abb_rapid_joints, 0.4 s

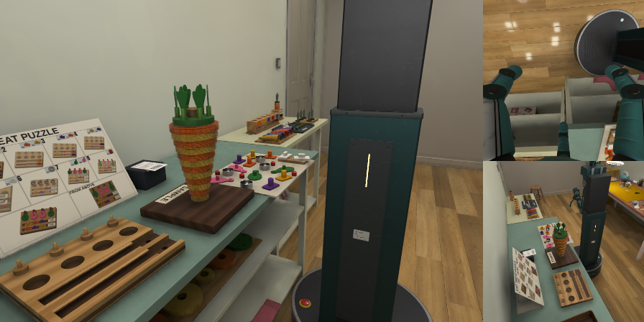R joints -9 2 137 -28 -106 -151, 381 0 888, 0 0 -100, -82 57 0, 145, tips 0 -81 152, 70 41 152, -70 40 152. Torso joints 651. Base. Camera -1062 -74 1185, 83 46 -30, 47 -88 -3
MoveAbsJ [-9.4,1.8,137.0,-27.8,-105.8,-151.3], vmax, fine, tool0;
g_MoveTo 144.9;
Set_thumb [0.0,-80.7,152.3];
Set_index [70.2,40.5,152.0];
Set_middle [-69.8,40.3,152.0];
Set_torso [651.1];
Set_base [0.0,0.0,0.0];

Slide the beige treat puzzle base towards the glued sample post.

MoveAbsJ [-9.4,1.8,137.1,-27.8,-105.8,-151.4], vmax, fine, tool0;
g_MoveTo 144.8;
Set_index [70.3,41.1,152.3];
Set_middle [-69.7,39.8,152.1];
Set_base [-113.7,-0.3,0.2];
